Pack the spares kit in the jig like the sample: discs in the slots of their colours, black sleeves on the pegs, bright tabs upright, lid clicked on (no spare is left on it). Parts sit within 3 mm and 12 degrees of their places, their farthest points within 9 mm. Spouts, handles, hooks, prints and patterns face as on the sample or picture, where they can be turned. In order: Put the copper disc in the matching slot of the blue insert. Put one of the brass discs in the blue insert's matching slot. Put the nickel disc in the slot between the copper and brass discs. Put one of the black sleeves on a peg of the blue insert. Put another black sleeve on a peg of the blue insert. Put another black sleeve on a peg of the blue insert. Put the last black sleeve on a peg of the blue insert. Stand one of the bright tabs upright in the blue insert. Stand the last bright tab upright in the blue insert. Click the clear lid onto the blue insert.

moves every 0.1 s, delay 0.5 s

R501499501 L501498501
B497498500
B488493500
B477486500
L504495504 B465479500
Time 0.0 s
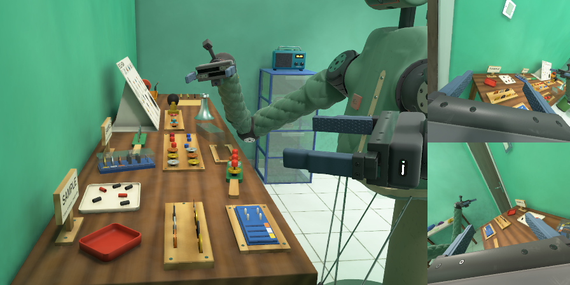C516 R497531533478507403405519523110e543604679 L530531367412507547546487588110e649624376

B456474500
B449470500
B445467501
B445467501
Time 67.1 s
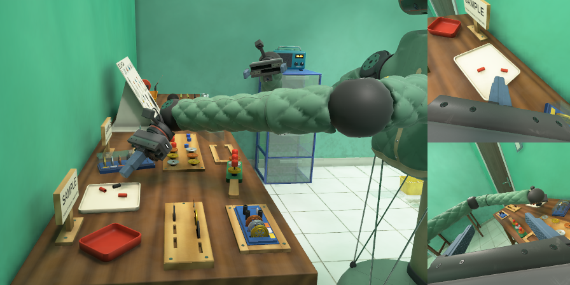C516 R541531571478507403405520523110e586604717 L447586480446557438425500566000e574532435

L497493499500500500518
L493490498
L489495495
L488505492
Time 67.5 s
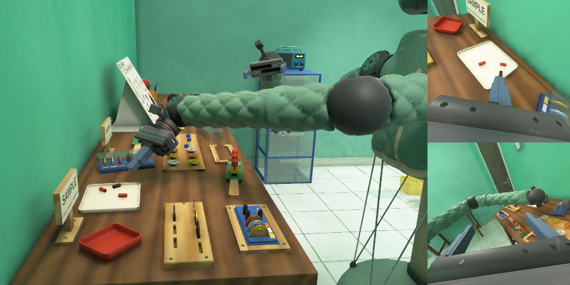C516 R541531571478507403405520523110e586604717 L450585484446557438425500566000e574531436

L491509492
L496507495
L500503498
hold
L501498499
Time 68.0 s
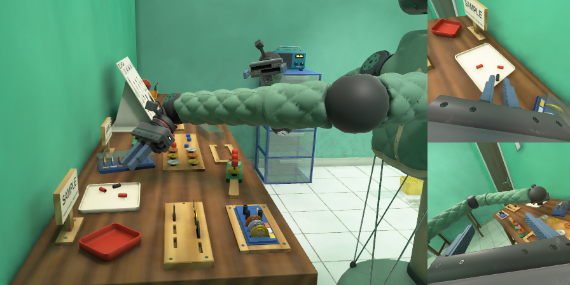C516 R541531571478507403405520523110e586604717 L447583484446557438425501566018e573531437

hold
L500499499501500501482
L499500496
L497502493
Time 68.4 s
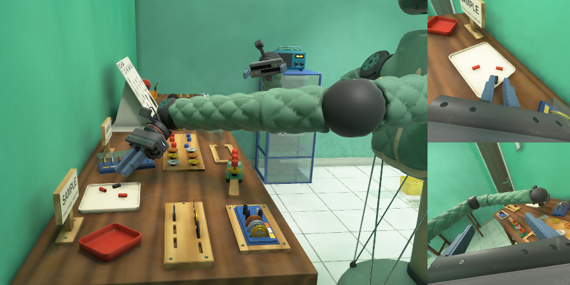C516 R541531571478507403405520523110e586604717 L444587482446558438425501566018e572533438

L494503491500499500500
L493505491
L495505493
L499505495
L501503498
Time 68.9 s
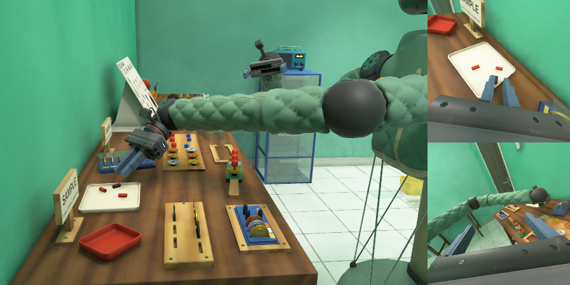C516 R541531571478507403405520523110e586604717 L444587481446557439425499566016e573533438

L501502499
L503500499
L505499497
L507499495
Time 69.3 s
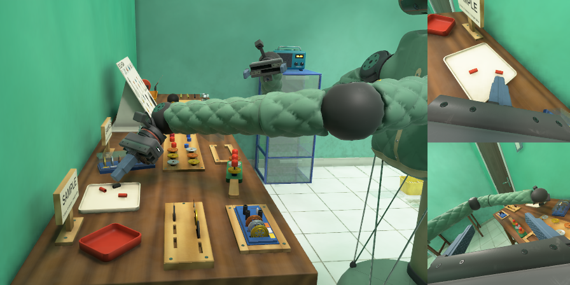C516 R541531571478507403405520523110e586604717 L441589478447558438424500565000e572534439

L507499493
L507499494
L505499495e499500501
Re499502498 L504498498
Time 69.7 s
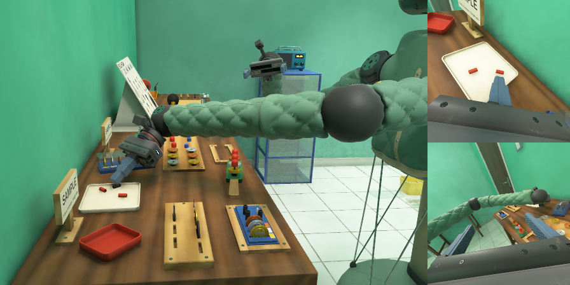C516 R541531571478507403405520523110e586604717 L441591477447557438424500565000e572535439

hold
L501495500
L501495500
L502491502
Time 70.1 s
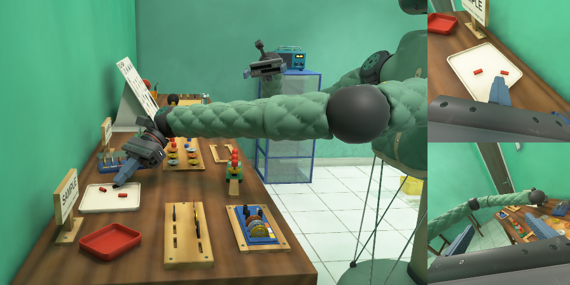C516 R541531571478507403405520523110e586604717 L444591475447557438424500565000e574535436

L504488505
L509489512
L513491519
L514493521
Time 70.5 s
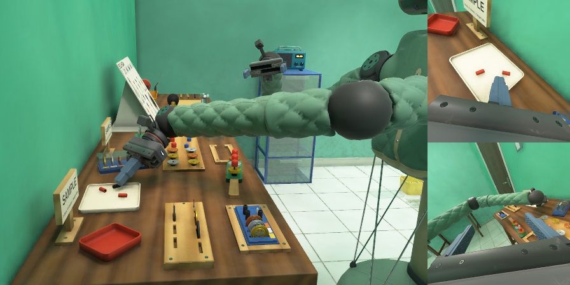C516 R541531571478507403405520523110e586604717 L444591475447557438424500565000e574533435

L511494516
L507496509
hold
hold
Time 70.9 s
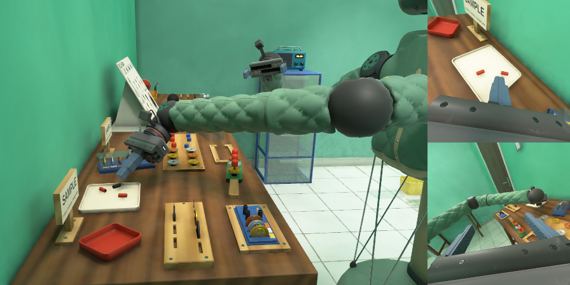C516 R541531571478507403405520523110e586604717 L446587477447557438424500565000e574532435

hold
L497494499500500500518
L493491497
L489496494500501500500
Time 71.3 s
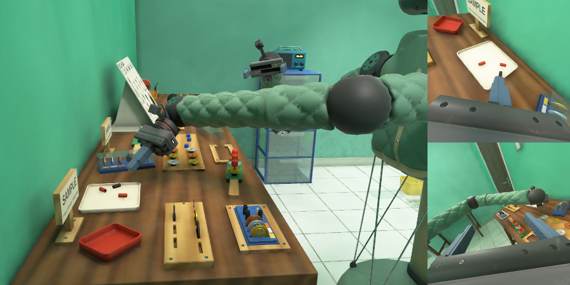C516 R541531571478507403405520523110e586604717 L450585484446557438424500565000e574531436

L488505492
L492509493
L496507495
L500503497
hold
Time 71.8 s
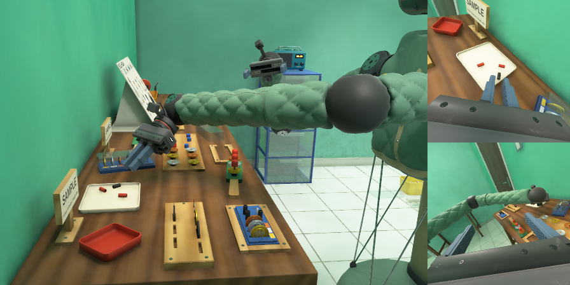C516 R541531571478507403405520523110e586604717 L448583484447557438424500565018e573530437

hold
hold
L498500497500500500482
L496502494
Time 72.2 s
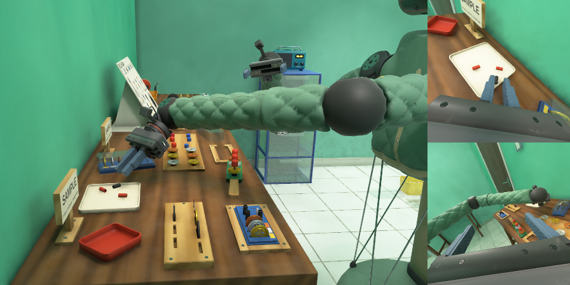C516 R541531571478507403405520523110e586604717 L444587482446558438425500566018e573532438

L494504492
L493504491
L495504493
L499504496
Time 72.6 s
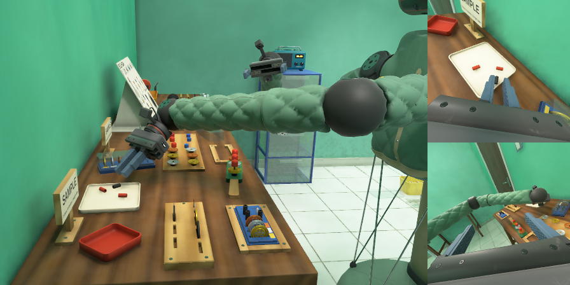C516 R541531571478507403405520523110e586604717 L444587481446558438425500566018e573532438

L501504499
hold
L503501498
L505500497
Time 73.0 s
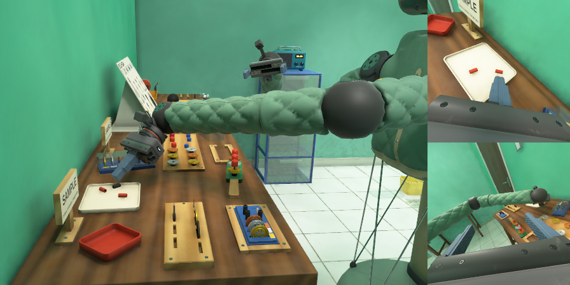C516 R541531571478507403405520523110e586604717 L441589478446558438425500566000e572533439

L507500495
L507500494
L507500493
L506499495
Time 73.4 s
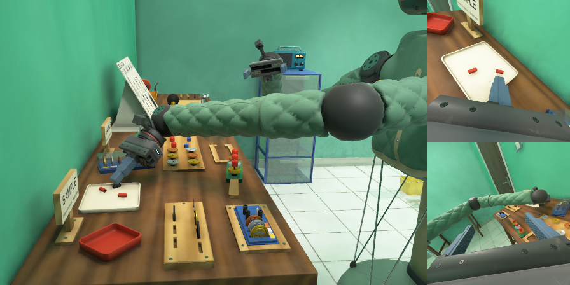C516 R541531571478507403405520523110e586604717 L441591478446557438425500566000e572534439

L504499497
hold
L501497499
L501494499
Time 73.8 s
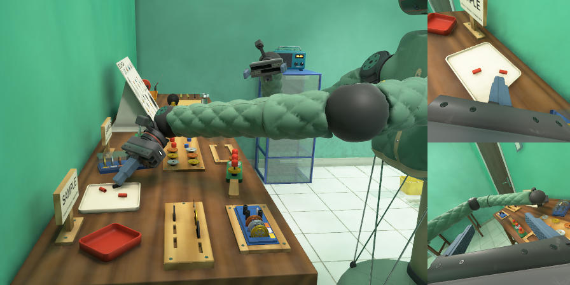C516 R541531571478507403405520523110e586604717 L443591476446557438425500566000e573535437

L502490501
L505489505
L509489513
L513490519
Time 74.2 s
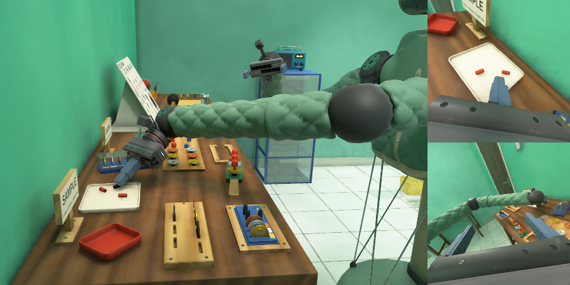C516 R541531571478507403405520523110e586604717 L444591475446557438425500566000e574534435

L513492521
L511493516
L507496509
L503497502
